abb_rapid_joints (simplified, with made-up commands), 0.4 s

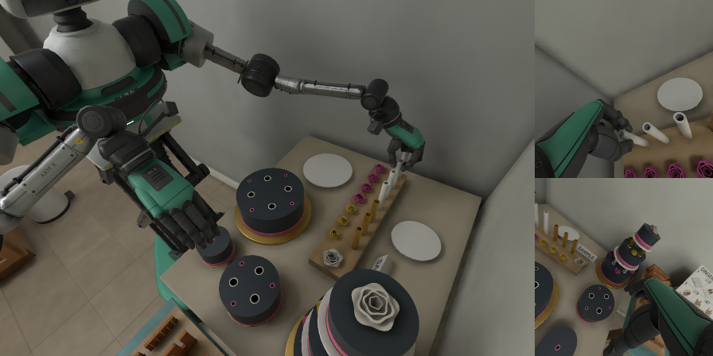R joints 59 45 -51 126 42 -97 60, 462 -122 277, 0 0 -100, 100 0 0, 96, tips 15 -12 123, 21 106 124, 4 106 125, -13 107 122, -28 104 102. L joints 60 23 -17 41 21 -58 11, 704 387 131, -1 0 -100, -96 -27 1, 10, tips 15 -33 125, 24 -57 126, 6 -59 126, -10 -40 66, -21 -39 60. Torso joints 282. Base. Camera 796 -237 678, -49 50 -71, 78 62 -11
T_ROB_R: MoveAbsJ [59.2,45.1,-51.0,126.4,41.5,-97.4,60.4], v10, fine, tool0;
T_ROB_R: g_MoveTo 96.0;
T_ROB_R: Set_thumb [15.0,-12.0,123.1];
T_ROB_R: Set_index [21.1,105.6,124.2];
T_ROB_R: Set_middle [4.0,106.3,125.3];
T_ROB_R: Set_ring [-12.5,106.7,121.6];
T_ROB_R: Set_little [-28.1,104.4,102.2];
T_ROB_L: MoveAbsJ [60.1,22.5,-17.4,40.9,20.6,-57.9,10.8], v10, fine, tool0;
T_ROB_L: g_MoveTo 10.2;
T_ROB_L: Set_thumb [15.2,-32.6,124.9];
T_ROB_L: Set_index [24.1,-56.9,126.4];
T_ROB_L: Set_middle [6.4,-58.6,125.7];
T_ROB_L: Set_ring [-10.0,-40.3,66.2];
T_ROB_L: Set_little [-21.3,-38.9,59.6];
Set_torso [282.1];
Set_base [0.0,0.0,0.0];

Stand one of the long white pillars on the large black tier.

T_ROB_R: MoveAbsJ [59.2,45.2,-50.9,126.5,41.5,-97.4,60.4], v10, fine, tool0;
T_ROB_L: MoveAbsJ [60.3,22.9,-17.3,42.4,20.7,-59.6,11.1], v20, fine, tool0;
T_ROB_L: g_MoveTo 0.0;
T_ROB_L: Set_thumb [16.0,-44.2,121.1];
T_ROB_L: Set_index [23.1,-49.9,124.2];
T_ROB_L: Set_middle [5.6,-54.8,124.0];
T_ROB_L: Set_ring [-10.0,-40.3,63.2];
T_ROB_L: Set_little [-21.3,-38.9,57.6];
Set_base [0.1,-0.1,0.0];
